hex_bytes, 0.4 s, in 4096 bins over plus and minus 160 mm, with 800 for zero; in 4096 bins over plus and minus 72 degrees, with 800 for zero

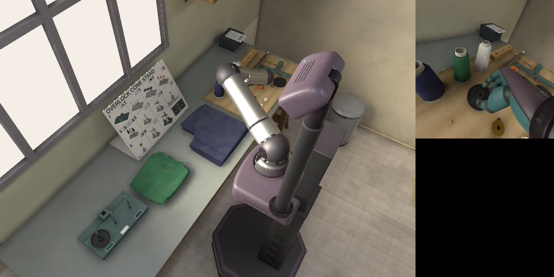R 207 1315 1373, -41 91 4, 8 -1 100, 20, tips 15 23 125, 15 71 126, 7 43 74, -10 40 66, -22 39 59. Base. Camera 1363, 1 79 61, 100 -1 0

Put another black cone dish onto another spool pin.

7B47FD89E800800800CB4800800800800800800800800800800800800800800800800800800
